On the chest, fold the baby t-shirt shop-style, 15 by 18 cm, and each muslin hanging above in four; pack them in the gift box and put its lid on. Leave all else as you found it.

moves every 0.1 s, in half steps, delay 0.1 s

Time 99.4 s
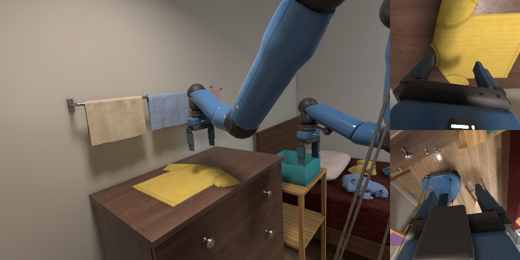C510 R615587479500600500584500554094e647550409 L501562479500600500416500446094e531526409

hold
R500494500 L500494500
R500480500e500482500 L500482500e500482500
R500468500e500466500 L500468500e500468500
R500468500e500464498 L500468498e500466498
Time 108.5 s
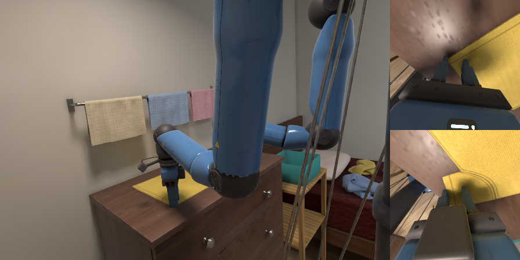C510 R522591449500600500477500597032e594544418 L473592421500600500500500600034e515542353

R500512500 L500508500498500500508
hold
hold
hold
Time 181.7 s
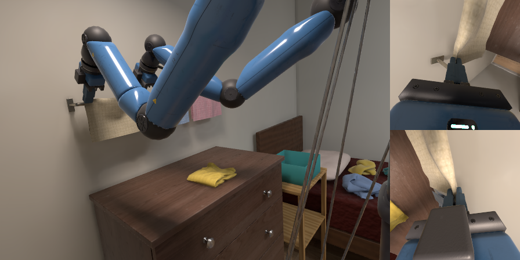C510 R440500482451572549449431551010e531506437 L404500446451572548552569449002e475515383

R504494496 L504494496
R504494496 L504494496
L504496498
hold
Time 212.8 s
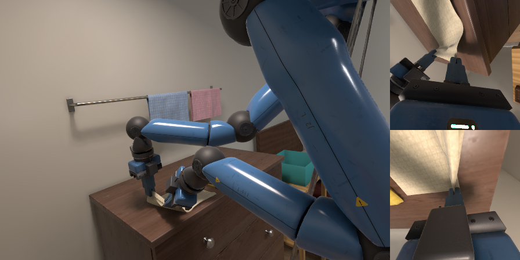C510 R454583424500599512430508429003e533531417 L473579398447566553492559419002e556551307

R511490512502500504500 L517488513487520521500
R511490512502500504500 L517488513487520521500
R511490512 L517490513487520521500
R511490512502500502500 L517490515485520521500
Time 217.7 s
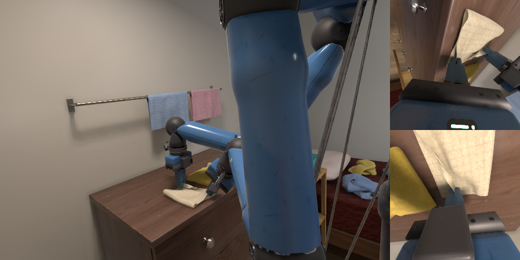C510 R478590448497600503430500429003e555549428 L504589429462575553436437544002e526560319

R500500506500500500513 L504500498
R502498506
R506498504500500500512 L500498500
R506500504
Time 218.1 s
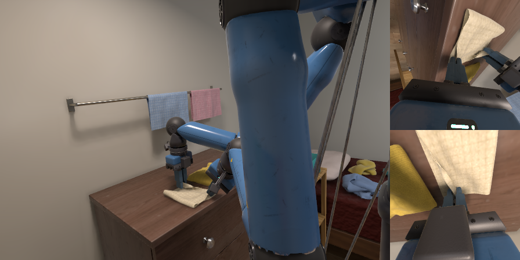C510 R478590449498600503430500429016e555549429 L505589429462576553436437544002e526560319

R506500506500500500506
R506500506
R506500506
R506500506
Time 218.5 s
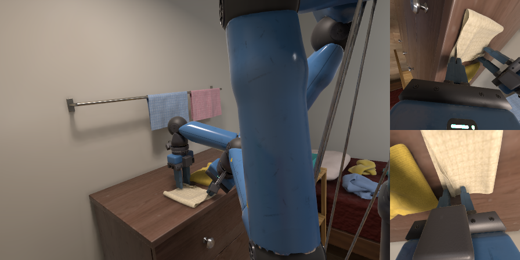C510 R479590450497600502430500429028e556549429 L505589429462576553436437544002e526560319

R508500508
R510500510
R510500510
R508500508
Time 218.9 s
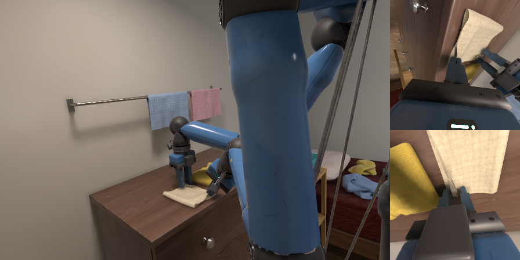C510 R481590452498600502430500429028e558550430 L505589429462576553436437544002e526560319

R508500508
R508498508
R506498506
R504496506
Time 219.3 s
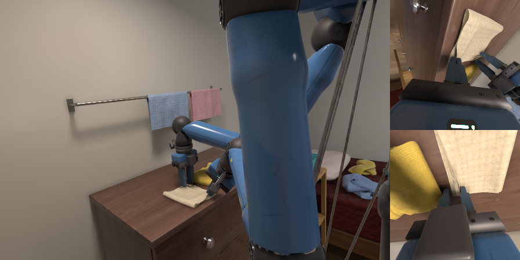C510 R483590454497600502430500429028e559550430 L505589429462576553436437544002e526560319

R504492504
R504486504
R504482502
R502478502502500502500
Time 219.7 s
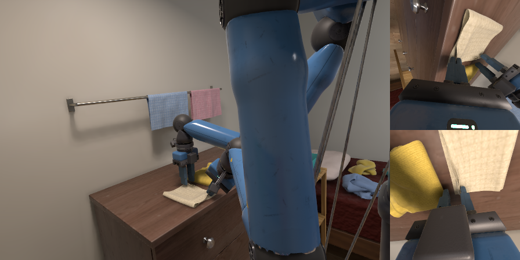C510 R484588455498600502430500429028e559551431 L505589429462576553436437544002e526560319

R502476502504500504500
R502476500506500508500
R500476498508500508500
R500480500508500508500
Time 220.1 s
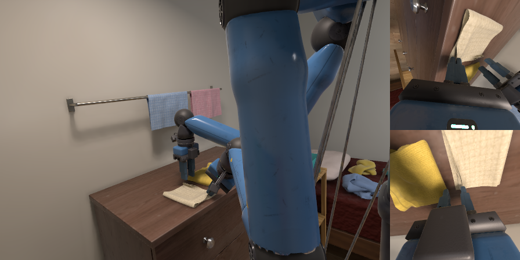C510 R484583455494600505430500429028e560551430 L505589429462576553436437544002e526560319

R500484500506500506500
hold
R500498500
hold
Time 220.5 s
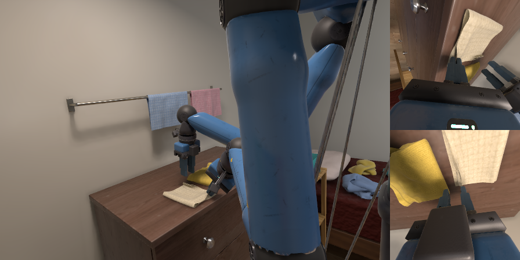C510 R484580455490599510430500429028e561552429 L505589429462576553436437544002e526560319

hold
L500498500500500500510
L500498500500500500512
L500496500
L500496500500500500509
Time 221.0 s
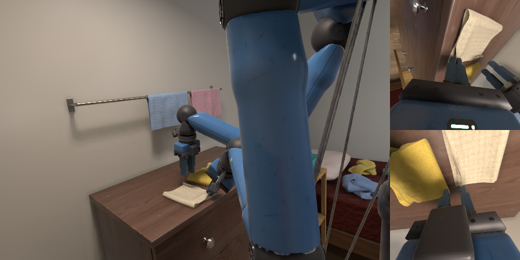C510 R484580455490599510430500429028e561552429 L505589429462576553436437544011e526560319

L500494500
L500492500
L502490496
L506486492
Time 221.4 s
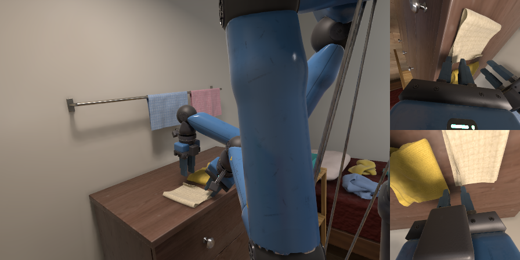C510 R484580455490599510430500429028e561552429 L504587429462576553436437544020e526560320

L509484488
L509484484
L507486484
L506490490
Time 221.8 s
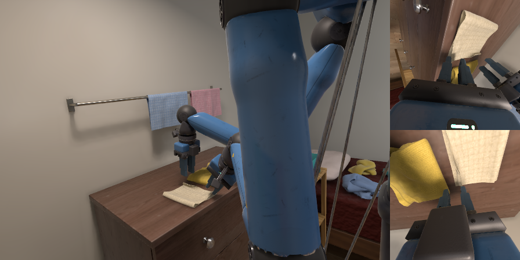C510 R484580455490599510430500429028e561552429 L506584426462576553436437544020e525559318

L504494496
hold
hold
hold
hold
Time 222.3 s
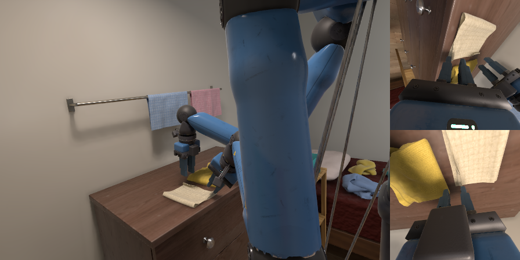C510 R484580455490599510430500429028e561552429 L507583425462576553436437544020e525559317

R500496500 L500496500
R500484500e500486500 L500484500e500486500
R500466500e500468500 L500466500e500468500
R500452500e498458500 L502454500e500458502
R500450500e498458500 L502450500e500460502
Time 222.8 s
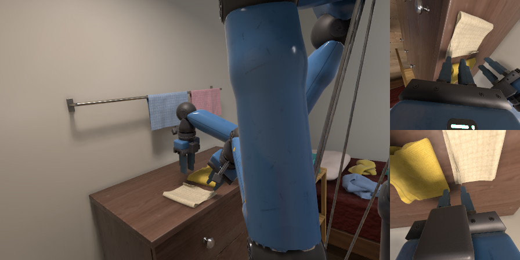C510 R484576455490599510430500429028e561548429 L507579425462576553436437544020e525556317

R500454500e498460500 L500452500e500460502
R500458500e500460500 L500458500e500460502
R500460500e502460500 L500462500e500460500
R500468500e504462498 L500470500e500458496
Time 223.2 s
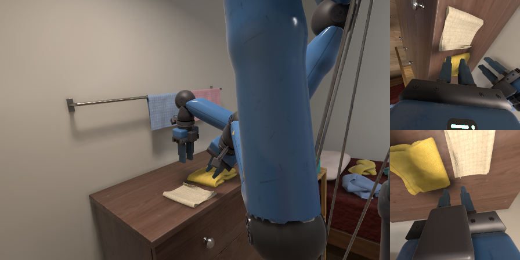C510 R484565455490599510430500429028e560539429 L507568425462576553436437544020e525547317

Re506474498 L500484498e500470496
hold
hold
R500498500
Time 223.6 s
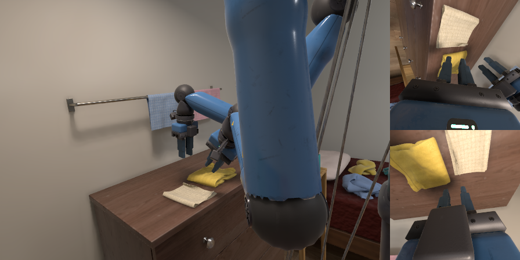C510 R484561455490599510430500429028e561533429 L507564425462576553436437544020e525541317

hold
R500498500500500500504 L500498500500500500504
R502496502502502502500 L498496500502498498500
R506492506502504504508 L496492500504494496508
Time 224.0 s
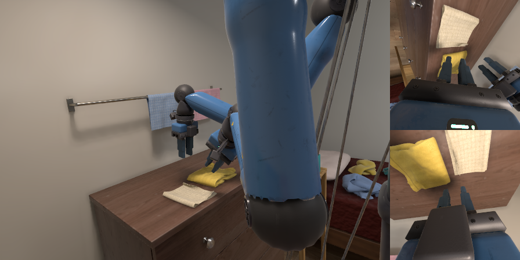C510 R484561455490599510430500429028e561534429 L507564425462576553436437544020e525541317

R509488512502506504500 L494486500506490496500
R511486516504508506504 L492482502506488496512
R511484518504508506500 L490480502508486494500
R511484520504510508500 L490480502510482492508
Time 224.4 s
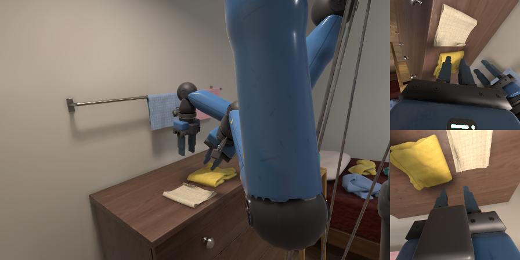C510 R486559457487598513427499432040e563535429 L505562425461575554431438537028e525541317

R513480521506512510500 L488478503512480491500
R513478521506512510500 L486474505514480491504
R513476523504512510500 L486472505514480489500
R515476525504514510500 L486472507514480489500
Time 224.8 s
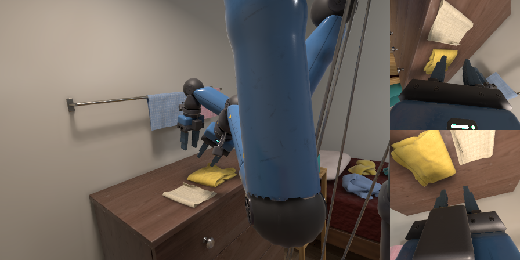C510 R488555462482597518421496438040e566536429 L503557426458573554423440521040e526542319

R515476525504514510500 L486472507514478489500
R513476525504514510500 L486472509514478489500
R513476525504514510500 L486472509514478489500
R513476523504514510500 L486472509513478487500
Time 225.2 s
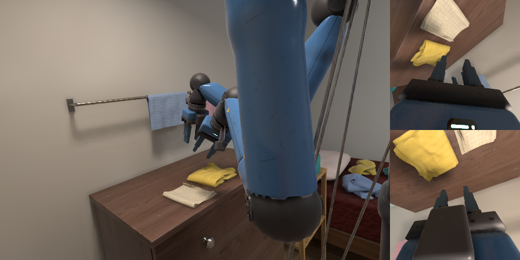C510 R491549468476594523416492447040e569537430 L500551427455571555416446501040e526542322

R513476523502514510500 L489472513515480487500
R511476524503516512500 L489474513516480489500
R511474524503516512500 L489472515514480489500
R511472525503516512500 L489472517515478487500
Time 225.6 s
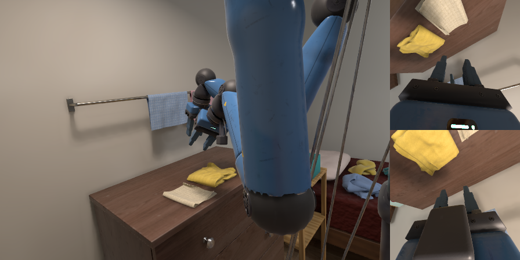C510 R494544473471592528411485457040e570537431 L497545430453568555413455482040e527543327

R511472527503518512500 L487470519517478487500
R511472527501518514500 L487470521517478487500
R511470527501518514500 L487470523517476485500
R511470529501518514500 L487468523517476485500
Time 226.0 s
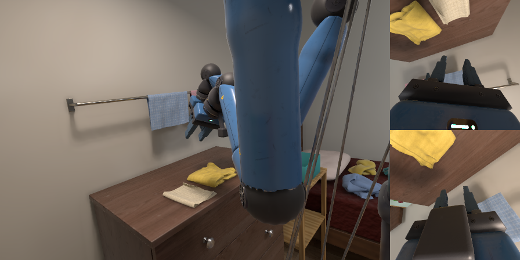C510 R497538479466588533408477468040e571538432 L494538434450566556414467462040e526544335

R511468529501518516500 L485468525517478485500
R511468529499520516500 L485468525517478485500
R509468528499520516500 L485468525519476485500
R509470528499518514500 L485468525519476485500
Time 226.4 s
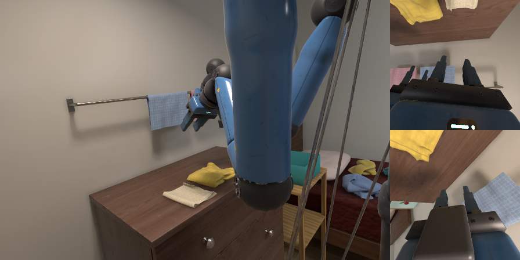C510 R499531486461584538408466482040e572537435 L491531439448565556419483443040e526544345

R507468528499516514500 L485468525519478483500
R507468528497518516500 L485470527519478483500
R507470526497518514500 L483470527519478485500
R505470524497516514500 L483470525519478483500
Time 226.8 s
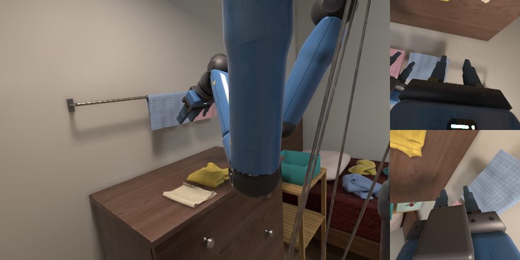C510 R501524492457580542411455496040e571536438 L487524445446563556430503429040e525543355

R503470524497514512500 L485470525519478483500
R503472522497514512500 L485472525517480483500
R501472520497514512500 L485472523517480483500
R501472520496512510500 L485472523519480481500
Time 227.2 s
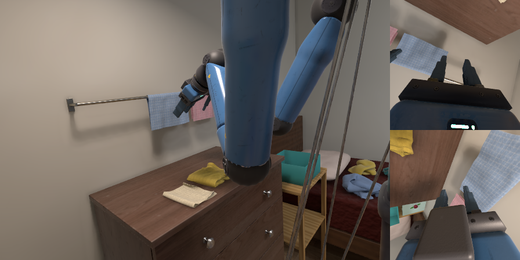C510 R502518497455577545416446507040e569535441 L484518451444562555444522420040e523541365

R501472518496512510500 L485470523519480481500
R501470518496512510500 L483468523517478479500
R501468518496512510500 L483468523517478479500
R501468518494512510500 L483468523519478479500
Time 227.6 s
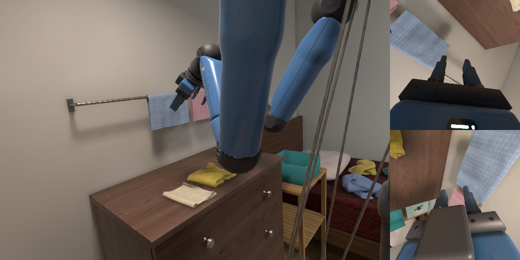C510 R502511501453574547422440517040e567532445 L480511456445563555463541417040e521537375

R499468518494512510500 L485468523519478479500
R499470518496512510500 L483468523517478479500
R499470518496510510500 L483470523515478479500
R499470516494510510500 L483470525515478479500
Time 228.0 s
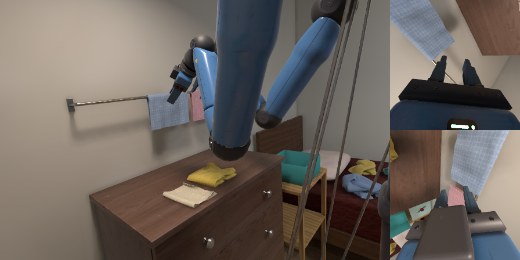C510 R502504506451572549429435526040e563529449 L476505461445564554485557419040e517533384

R499470516494510510500 L483472525515480479500
R497474516496510508500 L483472525515480481500
R495476516496508508500 L483476523515480481500
R495478516496508508500 L483478523513480481500
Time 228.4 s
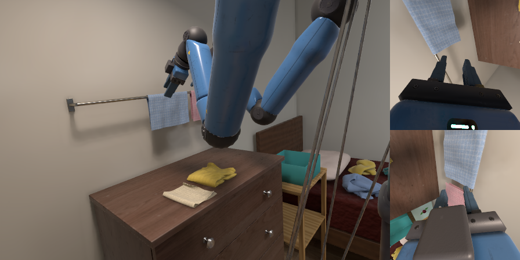C510 R501498509450571550436431534040e561526454 L472498467447566553508566425040e514527393

R495480516496508506500 L481482525511482483500
R493484516496508506500 L481484525509484486500
R491490516496506506500 L481490525507486486500
R491494514496506504500 L481492525507488488500
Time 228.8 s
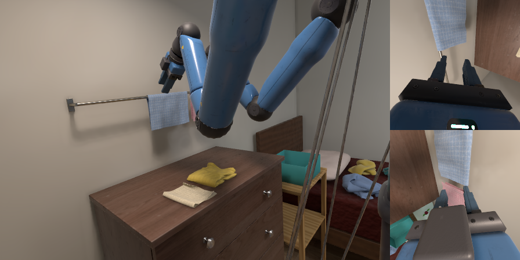C510 R499494513449570551442429540040e559523457 L468494472448568551527570434040e510521399

R489496517496506502500 L479496527505490488500
R485500519496504502500 L475500529503490488500
R481504521494504500500 L474502533501490488500
R477504525492504498500 L472506535501490488500
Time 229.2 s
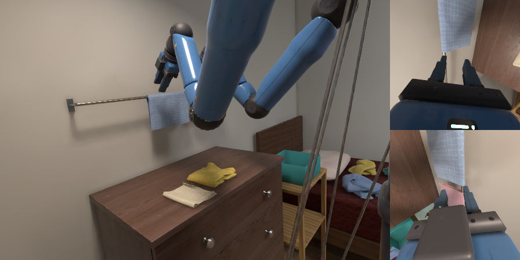C510 R497493517450570550446429544040e557520459 L463494478450571550540569440040e506516404

R475506527490504496500 L470508535499492488500
R475508525490504494500 L472506535499492488500
R479506523492504494500 L476504533500492490500
R481504521492502496500 L477506527498494492500
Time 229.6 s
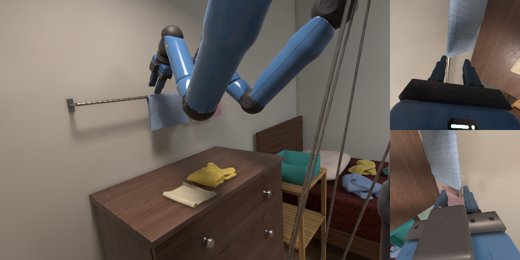C510 R491495523453575547445434551040e553515463 L456495486454576546550565443040e502509408

R487502515494502498500 L483504519500496494500
R492502508496502498500 L491500512500498496500
R496500504 L496500506
hold
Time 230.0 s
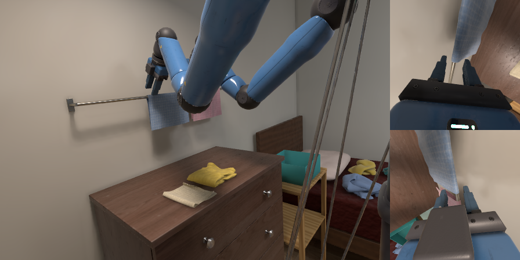C510 R488496527456579544444438555040e551511466 L452497491456579543555562444040e499504411

hold
R500502500 L500500500500500498500
R498504502500500498500 L498502502
R498506504498500498500 L498506502
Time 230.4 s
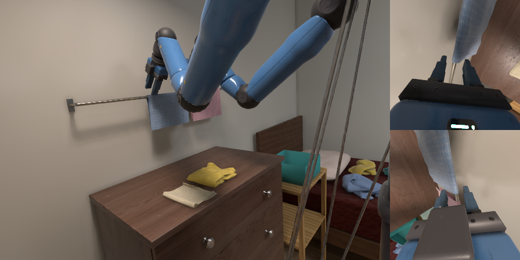C510 R488496527456579544444438556040e551511466 L452497492457579543556561444040e499504411

R496508506498500498497 L498508502498498498497
R496510506498500498500 L496508504
R496508506498500496500 L496506506498500498500
R498508506 L496508504498500496500
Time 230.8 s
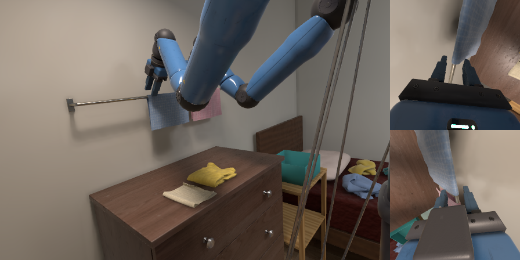C510 R487498528457580542443440556037e551510466 L451498492457580542557560444037e498503411

R496508504498500498497 L496508504498500496497
R496510504496500498500 L496508504
R496508504 L496508504498500498500
R496510504498500498500 L496510504
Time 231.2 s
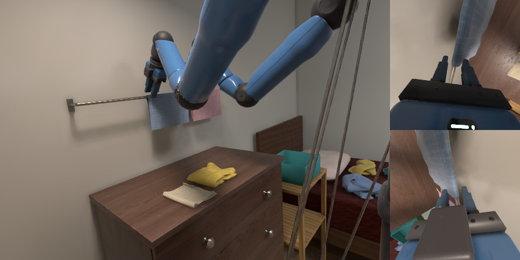C510 R486500529459582541442442558034e550509467 L450500494459582541558558443034e498502412

R494510504498500496497 L496508504498500498497
R494508504498500496500 L496510504
R496508504498500498497 L494508504498500498497
R498506504 L496506502
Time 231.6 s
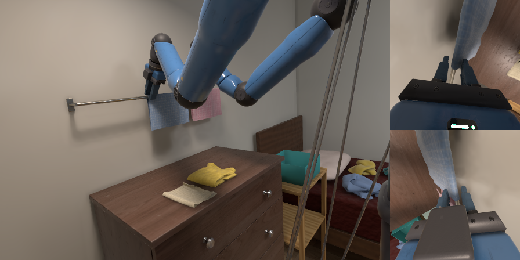C510 R485503531461583539441445559031e550508467 L449502495460583539559556442031e497501412

R498504502 L500504502
hold
hold
R502500498500500500497 L500498498500500498497
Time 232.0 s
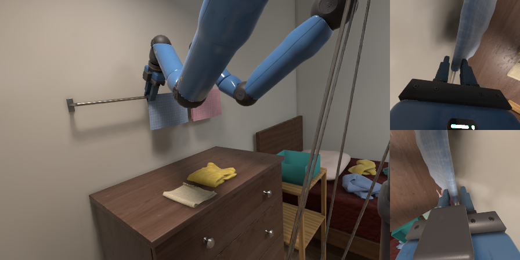C510 R484504531461584539441445559028e550508467 L449504495461584539560555442028e497501412

hold
R500500500498500498497 L500500500500500500497
R500498500 L500500500
R500498500500500500497 L500500500500500500497
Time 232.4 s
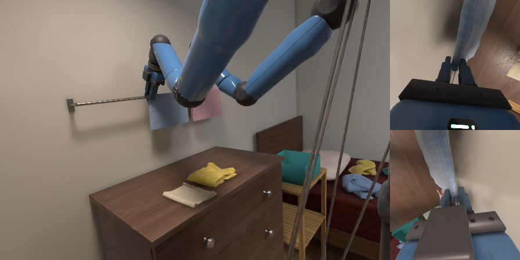C510 R484504531462584538440446559022e550508468 L449504495462584539560554442022e496501412

hold
R502500500500500500497 L502498498500500500497
hold
R500498498500500500497 L500498500500500500497
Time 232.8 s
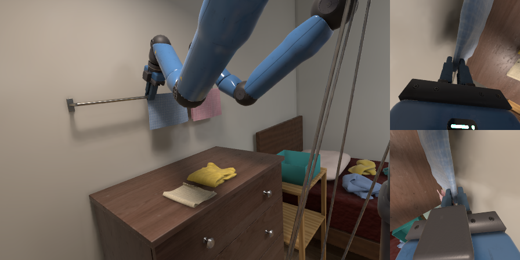C510 R484504531462584538440446559016e550508468 L449504495462584539560554441016e496501412

hold
R500498500500500500497 L500500500500500500497
hold
hold
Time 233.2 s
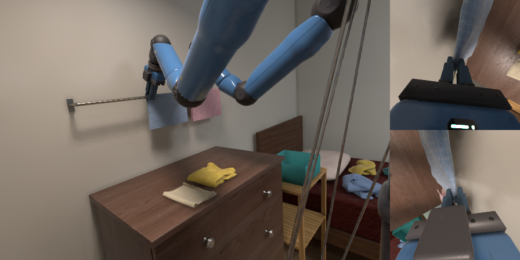C510 R484504531462584538440446560014e550508468 L449504495462584538560554441015e496501412

hold
L500498500
R500496498 L500496498
R502494498
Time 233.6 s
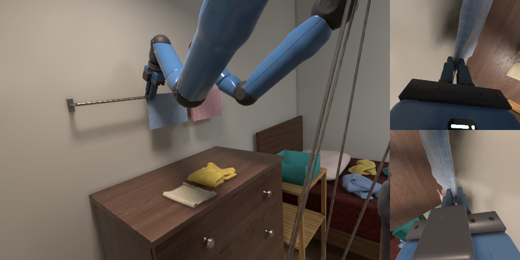C510 R484504531462584538440446560014e550508468 L449504495462584538560554441014e496501412

L502494498
R502492498
R502492496 L502492498
R502492496
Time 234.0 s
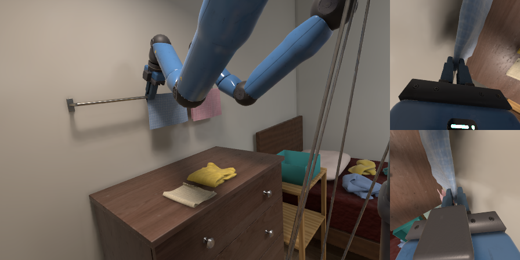C510 R484504531462585538440447560014e549508468 L449503495462584538560554441014e496501412

R502492498 L502492498
R502492498 L502492498
R502492498 L502492498
R502492498502500502500 L502492498
